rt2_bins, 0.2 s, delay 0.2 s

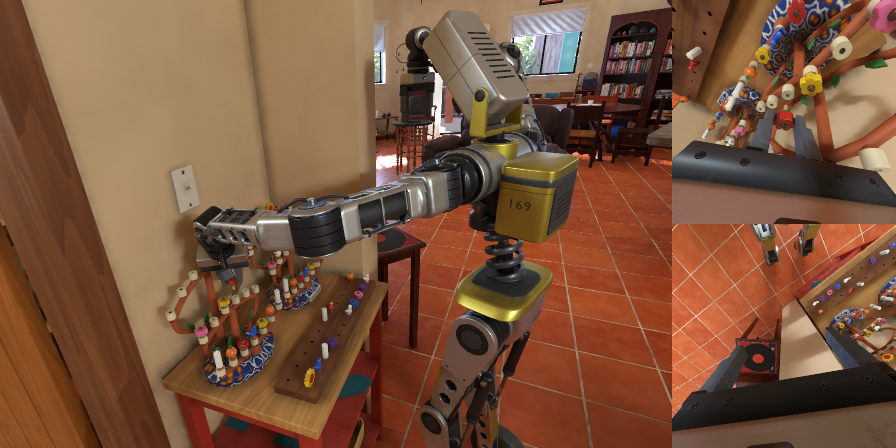R 327 -97 1329, 0 0 -100, 0 100 0, 110. L 448 524 990, 35 -25 -91, 57 82 0, 28. Base. Camera -334 864 1456, 68 -62 -38, -69 -72 -6

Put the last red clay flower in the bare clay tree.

0 128 128 128 128 128 128 0 128 128 128 128 128 126 204 128 128 128
